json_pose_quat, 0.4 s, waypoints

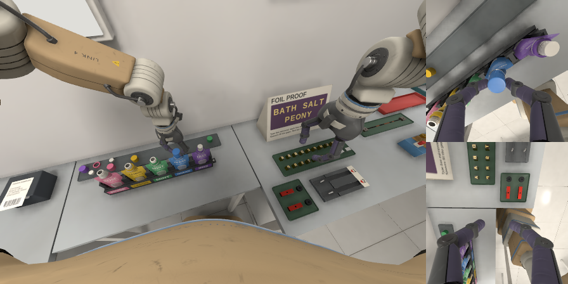R 308 -279 300, 0 0 -100, -96 -26 0, 41, tips 0 -29 146, 0 28 147. L 377 144 163, 0 1 -100, -29 -96 -1, 23, tips 0 20 145, 0 -20 146. Base. Head 0 55. Camera 90 -1 644, 57 0 -82, 0 -100 0
{"right": {"position": [0.308, -0.279, 0.300], "rotation": [0.002, 0.795, -0.606, 0.000], "gripper": 0.041, "thumb": [0.000, -0.029, 0.146], "index": [0.000, 0.028, 0.147]}, "left": {"position": [0.377, 0.144, 0.163], "rotation": [0.004, -0.989, 0.148, 0.002], "gripper": 0.023, "thumb": [0.000, 0.020, 0.145], "index": [0.000, -0.020, 0.146]}, "base": [0.000, 0.000, 0.000], "head": [0.001, 0.959]}

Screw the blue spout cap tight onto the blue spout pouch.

{"right": {"index": [0.000, 0.029, 0.147]}, "left": {"rotation": [0.004, -0.991, 0.131, 0.003], "gripper": 0.008, "thumb": [0.000, -0.003, 0.136], "index": [0.000, 0.014, 0.129]}, "head": [0.002, 0.959]}
